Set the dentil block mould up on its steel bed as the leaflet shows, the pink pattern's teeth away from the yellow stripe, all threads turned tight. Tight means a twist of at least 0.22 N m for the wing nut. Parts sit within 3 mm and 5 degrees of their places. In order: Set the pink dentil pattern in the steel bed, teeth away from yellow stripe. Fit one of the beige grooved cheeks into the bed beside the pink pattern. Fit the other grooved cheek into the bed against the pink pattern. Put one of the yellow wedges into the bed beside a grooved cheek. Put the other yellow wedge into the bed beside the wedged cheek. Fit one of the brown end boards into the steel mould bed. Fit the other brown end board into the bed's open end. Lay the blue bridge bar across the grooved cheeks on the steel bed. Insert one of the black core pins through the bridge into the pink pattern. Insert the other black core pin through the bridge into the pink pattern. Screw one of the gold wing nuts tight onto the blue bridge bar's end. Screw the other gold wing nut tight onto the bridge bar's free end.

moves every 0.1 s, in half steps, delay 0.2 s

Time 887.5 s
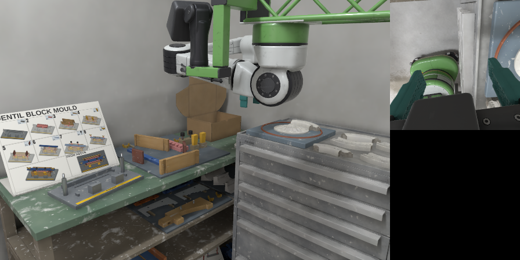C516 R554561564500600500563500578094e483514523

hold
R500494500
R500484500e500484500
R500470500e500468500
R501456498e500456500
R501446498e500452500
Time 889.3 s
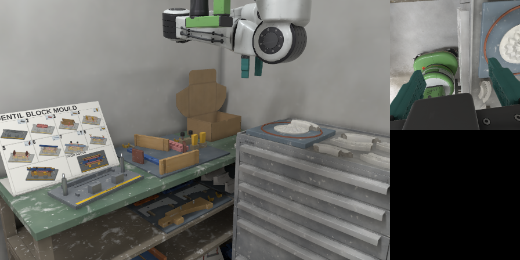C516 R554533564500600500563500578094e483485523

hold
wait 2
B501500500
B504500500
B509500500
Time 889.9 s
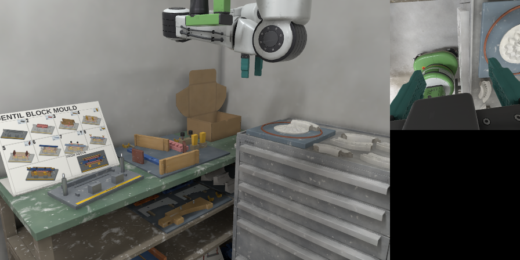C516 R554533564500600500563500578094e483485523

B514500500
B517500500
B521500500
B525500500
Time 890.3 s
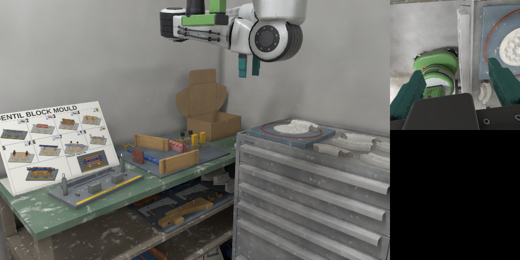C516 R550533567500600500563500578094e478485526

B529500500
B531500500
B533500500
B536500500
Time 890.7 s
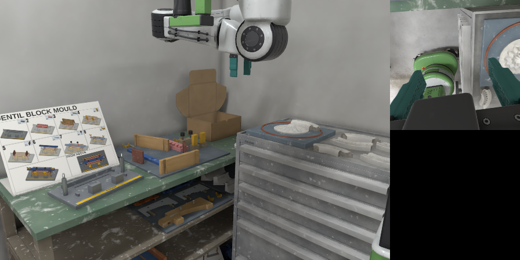C516 R541533574500600500563500578094e469485534

B537500500
B538500500
B538500500
B537500500
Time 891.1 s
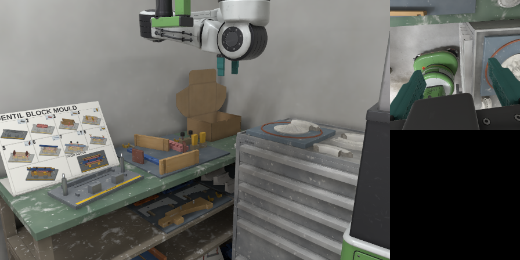C516 R529533584500600500563500578094e457485544

B537500500
B535500500
B533500500
B531500500
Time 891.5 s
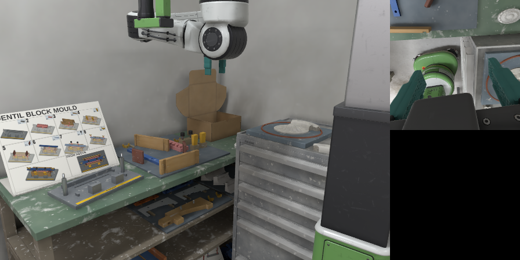C516 R516533594500600500563500578094e444485554

B528500500
B524500500
B521500500
B517500500
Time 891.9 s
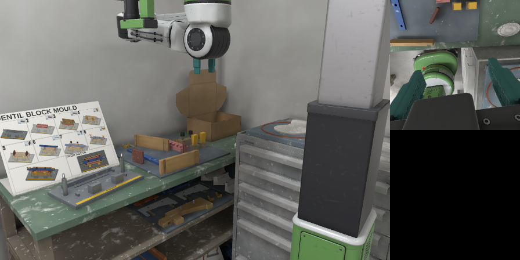C516 R506533602500600500563500578094e435485562

B512500500
B508500500
hold
hold
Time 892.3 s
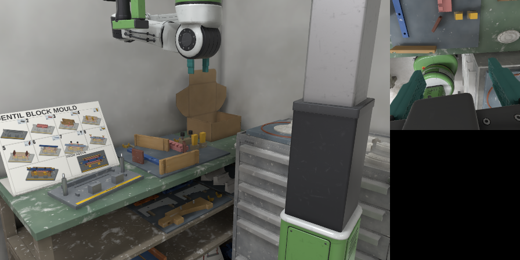C516 R501533606500600500563500578094e430485565

hold
hold
hold
hold
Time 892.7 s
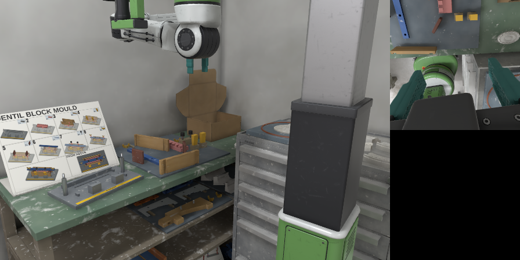C516 R501533607500600500563500578094e430485566

E500506
E500524
E500544
E500551
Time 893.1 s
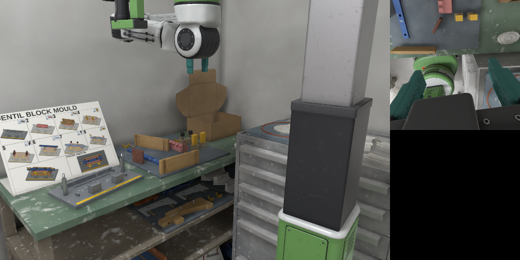C516 R501533606500600500563500578094e430485566

E500538
hold
hold
hold
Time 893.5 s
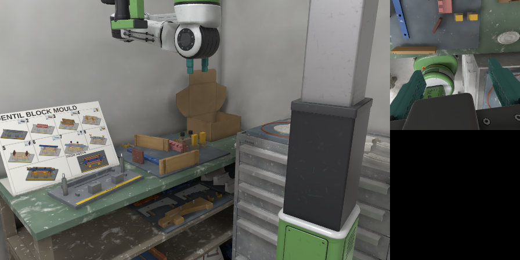C516 R501533606500600500563500578094e430485566

hold
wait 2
R484488510500502500480
R463482525500504500500
R434502545500506500500
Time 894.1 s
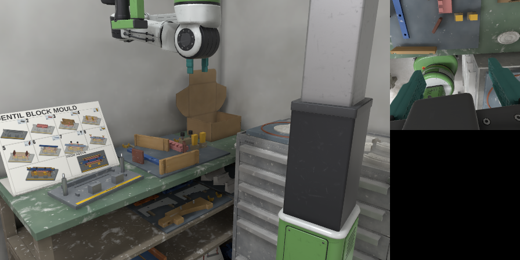C516 R501533607500600500563500578094e430485565

R415532558500508500500
R412564559500508500500e479538479
R422586551502508501500e483544484
R439606543502506501500
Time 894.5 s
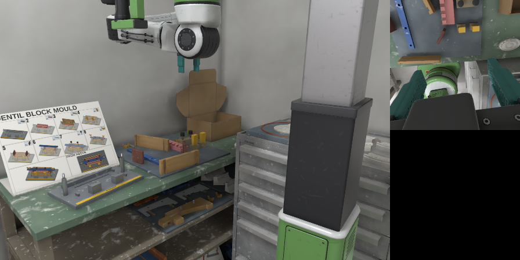C516 R486535616501600499567500575083e425490561

R451618535502506501500
R463624525e498566495
R472628518502504501500e502560496
R481630513502504501500
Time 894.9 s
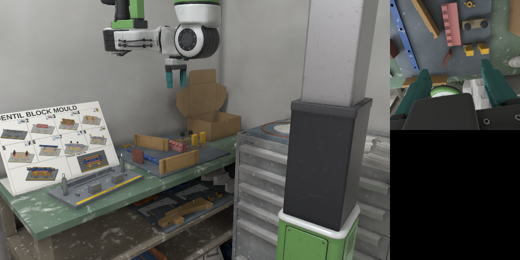C516 R474558625501600500570500571074e424503559

R487630509502504501500
R493620506502504501500
R496608505e515554500
R497588503500502500500e514540502
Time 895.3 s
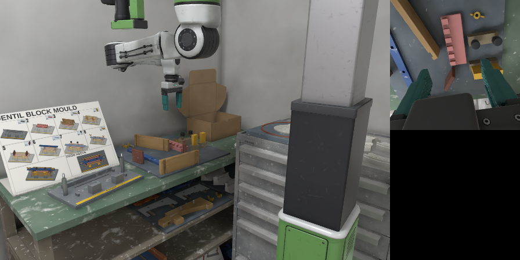C516 R470585628500600500572500570074e426518559

R500568500500502500500
R500538500
R500512500
R498500499
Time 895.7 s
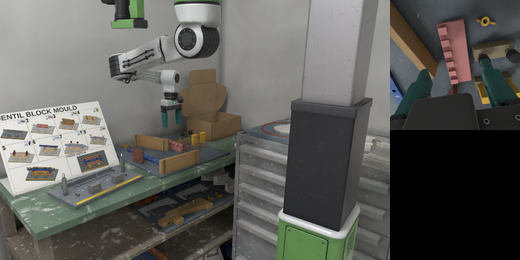C516 R469602628500600500573500568074e428525559

hold
hold
R491518511
R482538520
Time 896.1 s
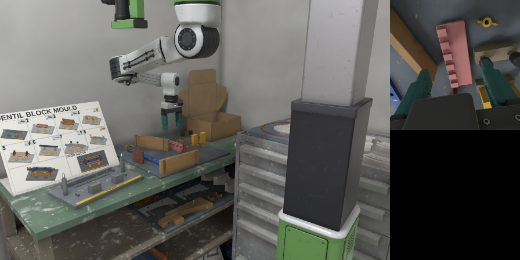C516 R469603628500600500573500568074e428525559

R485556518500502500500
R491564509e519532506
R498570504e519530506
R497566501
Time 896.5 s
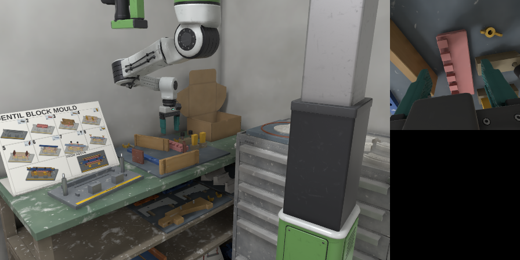C516 R467612631500600500574500568074e432531560

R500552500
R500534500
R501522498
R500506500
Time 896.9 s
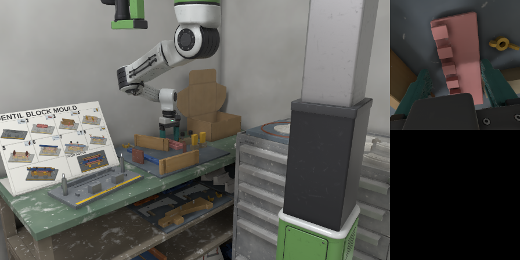C516 R466624631500600500574500568074e435536561

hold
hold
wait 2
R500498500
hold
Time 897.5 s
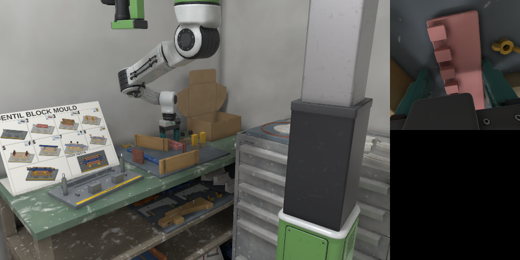C516 R466625631500600500574500568074e436537561

R500498500
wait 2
R500474500
R502456501
R506474507
R513512510
R512530508
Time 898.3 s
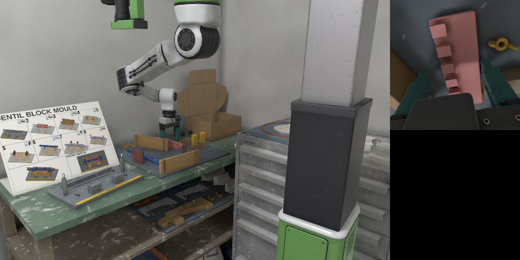C516 R466620632500600500574500568074e434534561

R505528504
R500516500
hold
hold
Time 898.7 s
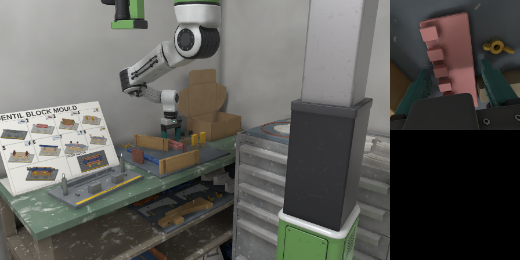C516 R468625633500600500574500568074e437537562

R500500500
hold
R500500500500502500460
R500498500500502500460e500492504
R500498500500500500460
hold
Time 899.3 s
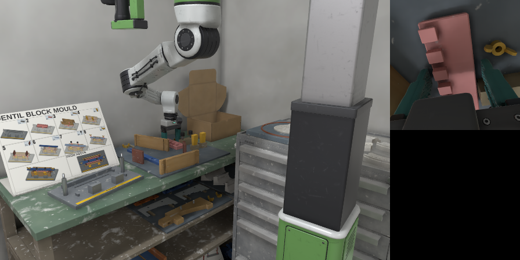C516 R468626633500600500574500567074e437537562

R501500498500500500460
R500500500500500500460
R500500500500500500490
R500500500500500500490
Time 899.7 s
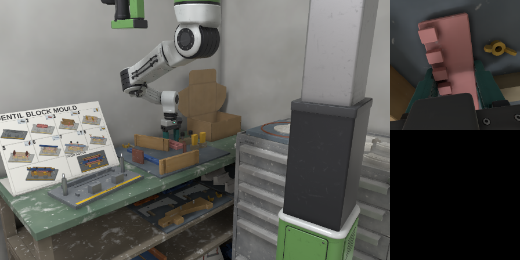C516 R468625633500600500574500567054e437536562

R500488500500500500490
R500468500
R499440497500502500500
R496414489500506500500
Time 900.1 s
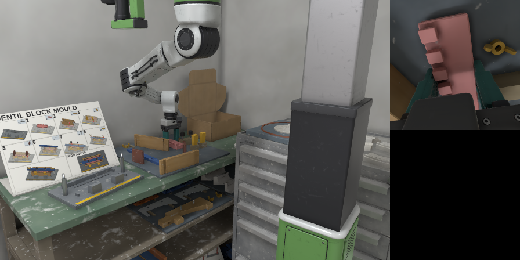C516 R468623633500600500574500567053e436535562

R484408468500512500500e451446473
R465416436500522500500e436448447
R451436410499532502500e429456420
R444454396498536499500e432464403
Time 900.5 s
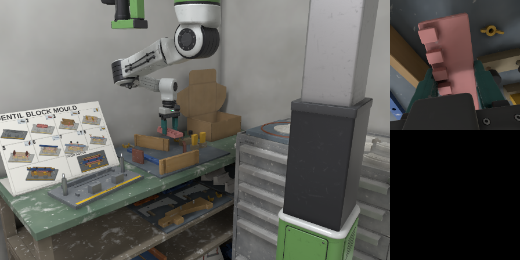C516 R464606626500600501580500560053e426526556

R440468390498538499500e438466395
R437478386498540499500e445470388
R438486384497540501500e455472385
R438490384497540501500e464472381
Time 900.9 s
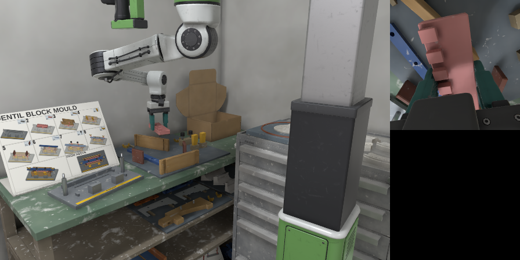C516 R452598604500600501593500536053e413518534

R440492385500540500500e474472378
R440496385500538500500e482470375
R438498384498538499500e491468378
R437498386498540499500e503478372
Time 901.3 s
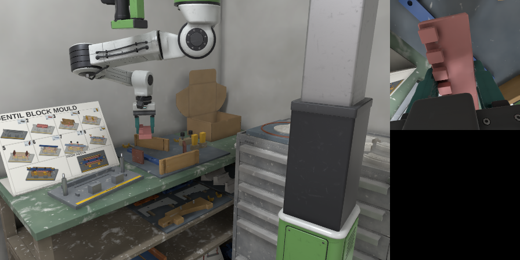C516 R439597580499600501600501509053e407512508

R439498387500540500500e517498365
R439500387500538500500e531516358
R439500387500538500500e542516368
R439500387497538501500e550512369
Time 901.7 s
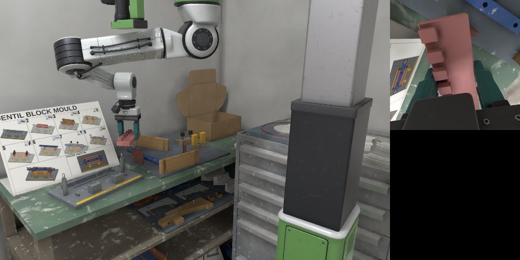C516 R426597556500600501598500480053e410511480

R439502387499540502500e561518380
R439508387500540500500e564514393
R442524395500536500500e556504415
R450548407499532502500e541500444
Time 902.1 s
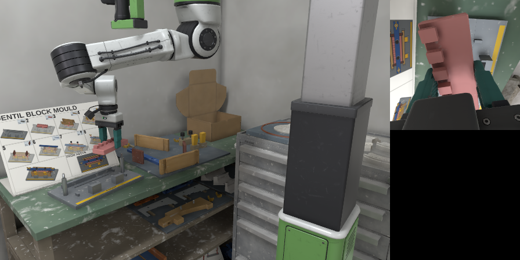C516 R413598533500600501589500454053e422514454

R465568436499524502500e526518472
R484580468
R496574494500504500500
R502554501
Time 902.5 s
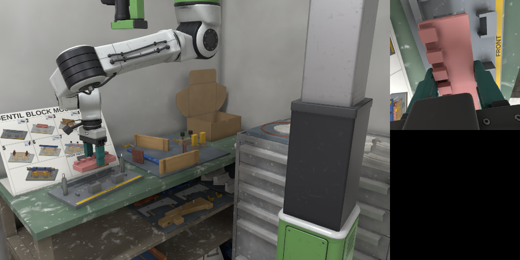C516 R406611519500600500580501439053e428518447

R502530501
R500512500
hold
hold
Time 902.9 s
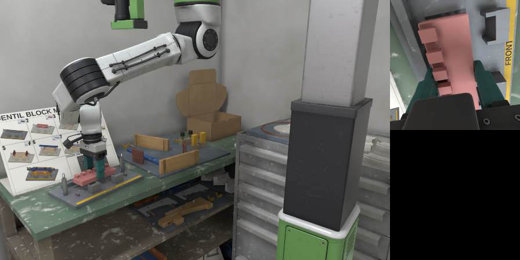C516 R406619519500600500579500439053e429524448

hold
R502506501
R504516502500498500500
R504518502
R500514500
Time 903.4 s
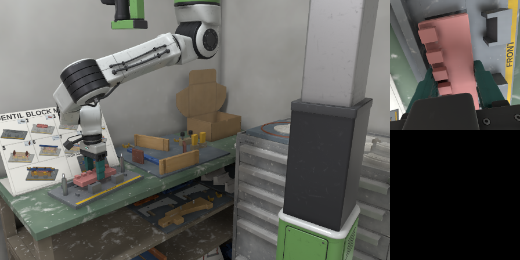C516 R406621519500600500580500439053e429525449

R500512500
R502510501
hold
R500500500
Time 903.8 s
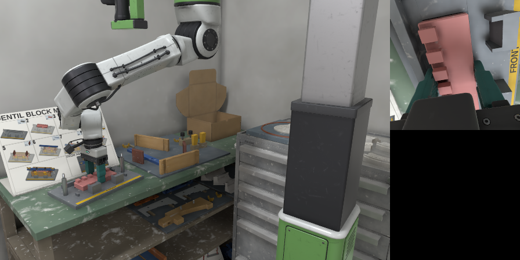C516 R406624519500600500580500440053e429527449

hold
hold
hold
R500498500500500500510
R500498500500500500507
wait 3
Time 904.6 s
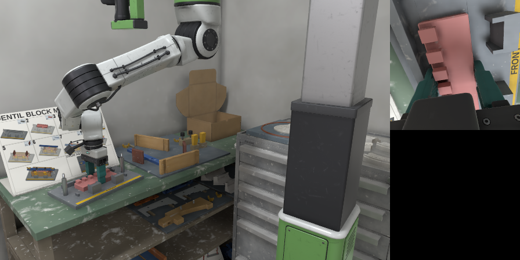C516 R406624519500600500580500439053e429527449

hold
R500484500
R500456500500498500500
R509428515500490500500
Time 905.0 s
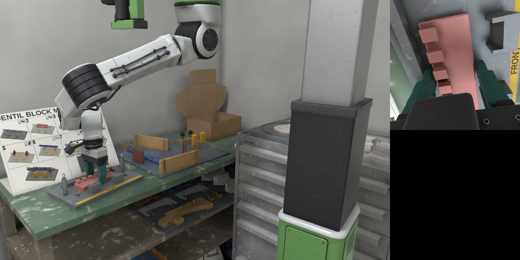C516 R406624519500600500580500440060e429526449

R525412542500476500500e481462507
R540416571500460500500e471478531
R552434594500450500500e462500555
R561456609500444500500
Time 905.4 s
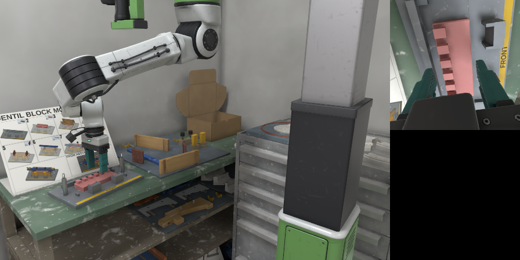C516 R409609525499600500586501450060e426520451

R565472615498440499500
R566480615499440497500
R566486617501440498500
R566492617500438500500e477546624
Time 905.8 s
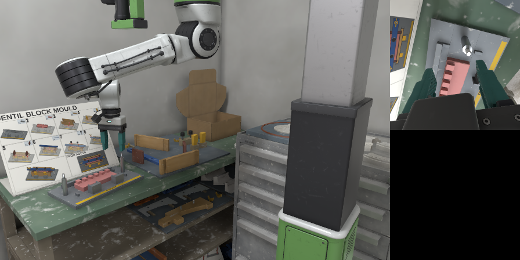C516 R422600547500600500599500488060e417527469

R567496618500438500500e486544629
R567496618502438501500e497544628
R566498615502438501500
R566500615500440500500
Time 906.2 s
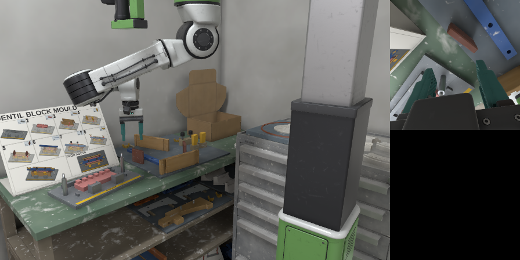C516 R436598572500600500595500532060e414537496

R566500617500440500500
R563504614502440501500e534524625
R561508609502444501500e539518614
R550516588502452501500e539516590
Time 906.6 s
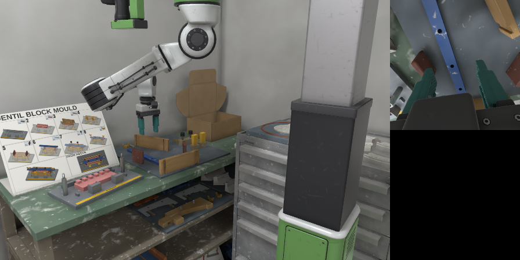C516 R449598596500600499572500569060e420544523

R536524562502466501500
R518524537502480501500
hold
hold
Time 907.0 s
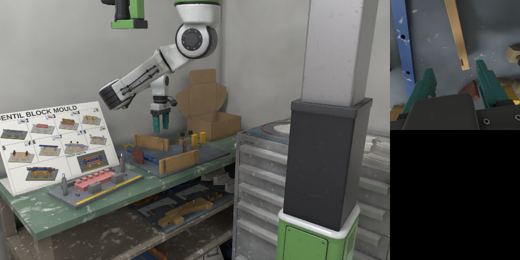C516 R459602613500600499548501588060e427547538

hold
hold
R485508509500500500480
R470516517
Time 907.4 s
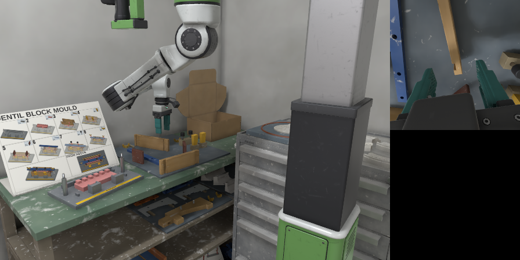C516 R459603614500600500546500589060e427548538

R462526520
R465536519
R476544513
R489544504502500501500
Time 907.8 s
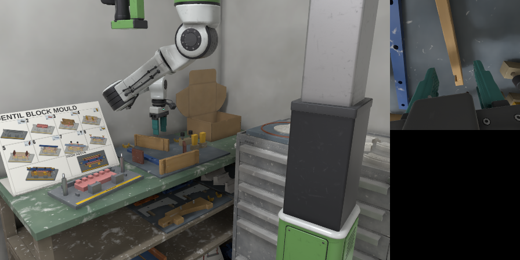C516 R453607617500600499546501589044e428548539

R498536499
R500526500e504506500
R500512500
hold
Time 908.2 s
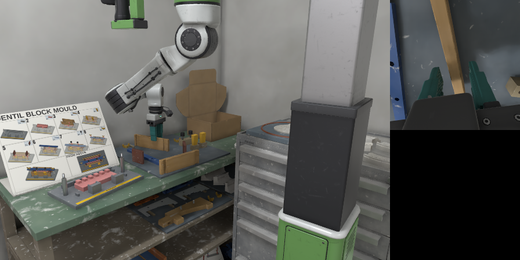C516 R451616618500600500546500589040e430551539

hold
hold
R500500500500500500460
hold
hold
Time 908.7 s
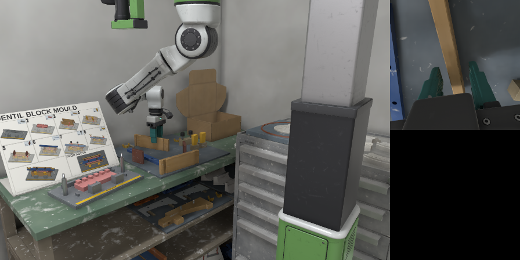C516 R451617618500600500546500589040e430551538

hold
hold
hold
hold
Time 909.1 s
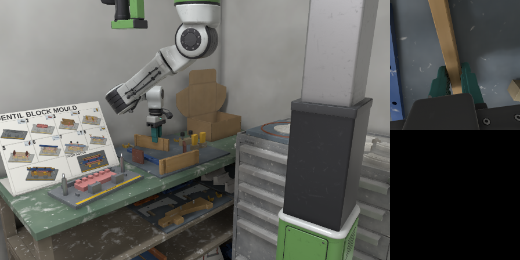C516 R451617618500600500546500589015e430551538

hold
R500486500
R499464497500504500500
R492438479500512500500
R482420452500524500500e459466460
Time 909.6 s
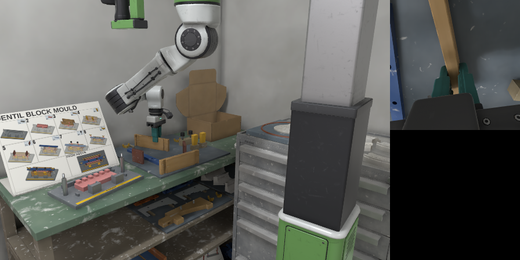C516 R451615618500600500547500588014e429549538

R470418425500536500500e449462433
R463430402498546499500e451466410
R457448386498550499500e457470391
R454462378498552499500e464468381
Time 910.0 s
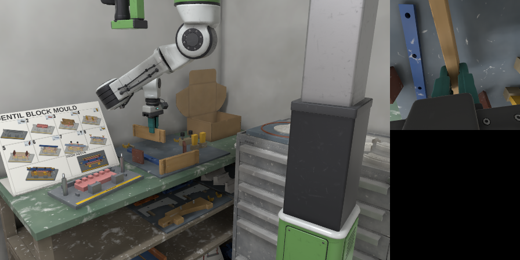C516 R447600607499600501563500577014e420543525

R455474376498554499500e473468374
R455480377498556499500e484466370
R453484376497556501500e494462368
R451488375497556501500e504460364
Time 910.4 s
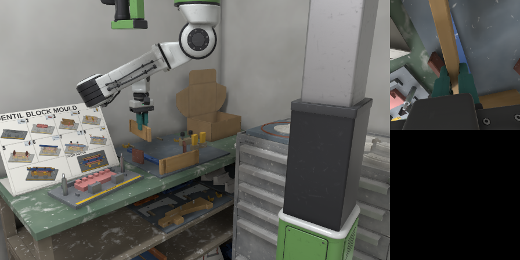C516 R437592582500600501587500548014e414536499

R451494375498556499500e516458362
R452496373498554499500e528454366
R454496374500554500500e539452370
R453498376500554500500e549452377
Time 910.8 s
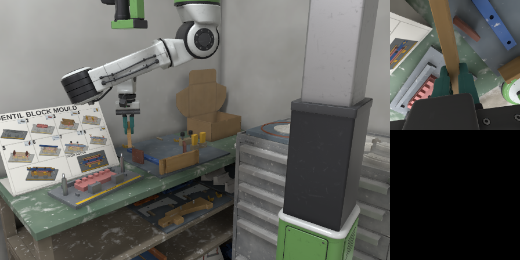C516 R427591556500600500600500510014e417528471

R453500376500556500500e556450385
R453498376500556500500
R453502376500554500500
R454510378498554499500
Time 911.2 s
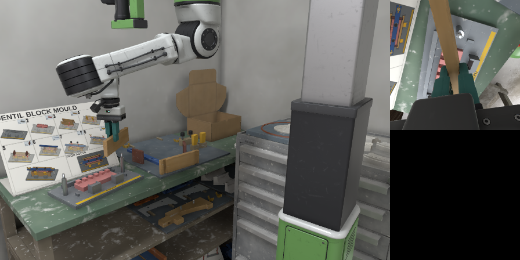C516 R417590530500600500596500470014e428517446

R462532404499544502500
R479564449499524502500
R493574486
R500558500
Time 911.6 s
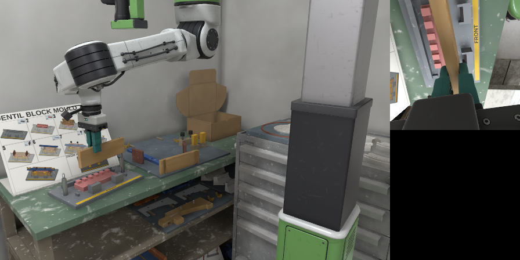C516 R408595508500600500581500441014e439515434

R500532500
hold
R500502500
hold
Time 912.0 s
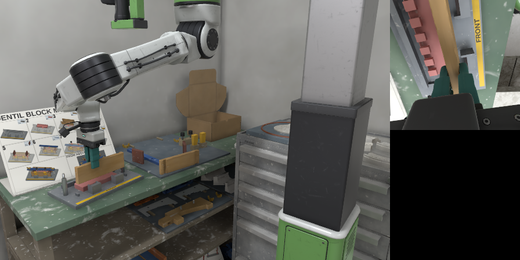C516 R408606507500600500580500440014e440520436

hold
R501508498
R501518498499500502500
R501524498497500503500
R502524501e491506511
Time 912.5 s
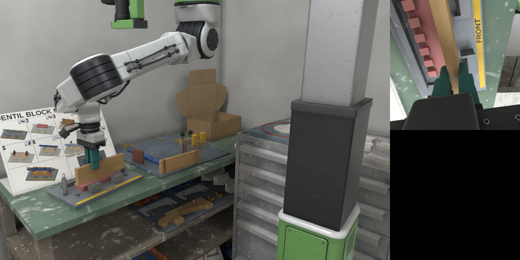C516 R408607507499600500580500440014e440522436

R502522501497500501500
R499516502
R503508503
R505504504
